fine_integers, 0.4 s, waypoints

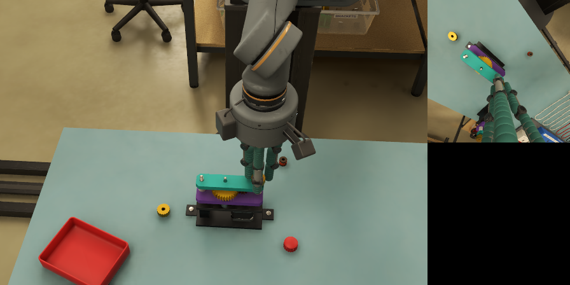R 600 -27 119, -1 0 -100, -100 8 1, 24. Base. Camera 1155 -46 857, -65 -7 -76, -8 100 -2
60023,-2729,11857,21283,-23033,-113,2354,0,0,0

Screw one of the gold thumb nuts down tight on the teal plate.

60018,-2685,11950,9107,-29985,-5,1903,0,0,0
